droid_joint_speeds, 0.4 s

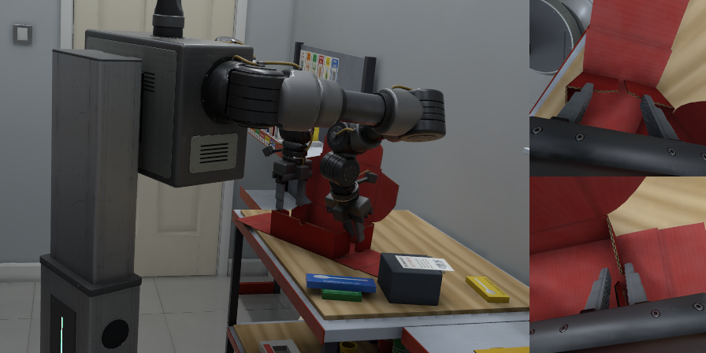R joints 87 22 -112 108 -63 -37 -11, 552 -151 66, 47 2 -88, 5 -100 0, 22. L joints 95 7 -114 86 -67 6 80, 536 74 93, 1 0 -100, 100 2 1, 69. Torso joints 801. Base. Camera -795 -1183 599, 68 70 -23, 73 -68 8

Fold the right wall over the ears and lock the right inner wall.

[0.20, 0.48, 0.11, -0.08, -0.11, 0.84, -0.45, 1.00, 0.01, -0.01, 0.00, -0.01, 0.00, 0.01, 0.00, 0.36, -0.004, 0.000, 0.000, 0.000]
